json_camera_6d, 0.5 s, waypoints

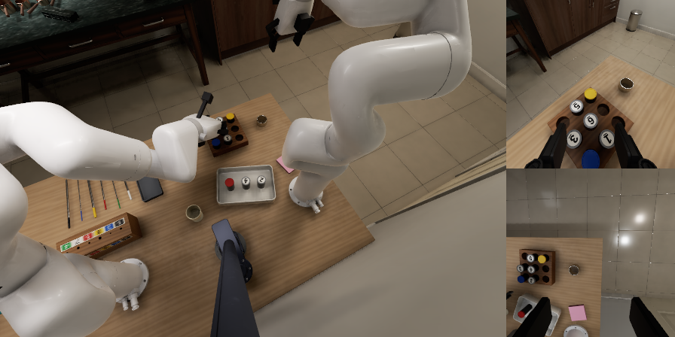R 105 -415 733, -15 39 91, 88 -37 30, 89. L -137 -160 777, 27 -35 90, 93 33 -16, 59. Camera 1587, 0 -43 -90
{"right": {"position": [0.105, -0.415, 0.733], "rotation": [-0.447, -0.847, 0.286, 0.882, -0.365, 0.297], "gripper": 0.089}, "left": {"position": [-0.137, -0.160, 0.777], "rotation": [0.242, -0.878, -0.414, 0.931, 0.330, -0.157], "gripper": 0.059}}

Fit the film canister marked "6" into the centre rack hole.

{"right": {"position": [0.105, -0.415, 0.733], "rotation": [-0.447, -0.847, 0.286, 0.882, -0.366, 0.296], "gripper": 0.089}, "left": {"position": [-0.146, -0.147, 0.749], "rotation": [0.244, -0.879, -0.409, 0.930, 0.332, -0.160], "gripper": 0.089}}
